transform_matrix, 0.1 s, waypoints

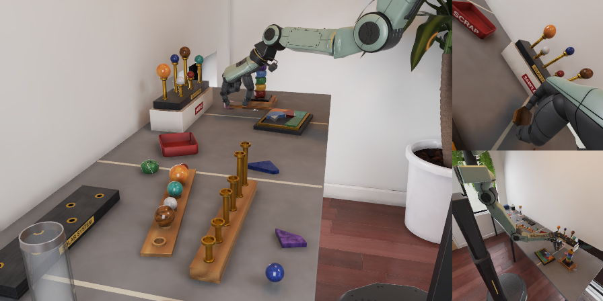R 618 -327 57, 6 -25 -97, 99 12 3, 25, tips 20 24 149, 20 84 150, 8 53 76, -13 50 69. Base. Camera 431 1057 452, 14 -91 -38, -99 -16 0
matrix: -0.114 0.992 0.057 0.618 0.960 0.125 -0.250 -0.327 -0.255 0.026 -0.967 0.057; gripper: 0.025; thumb: 0.020 0.024 0.149; index: 0.020 0.084 0.150; middle: 0.008 0.053 0.076; ring: -0.013 0.050 0.069
base: 0.000 0.000 0.000

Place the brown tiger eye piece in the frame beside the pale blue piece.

matrix: 0.093 0.995 0.021 0.601 0.961 -0.084 -0.264 -0.322 -0.261 0.044 -0.964 0.069; gripper: 0.010; thumb: 0.020 0.035 0.146; index: 0.021 0.074 0.148; ring: -0.013 0.052 0.068
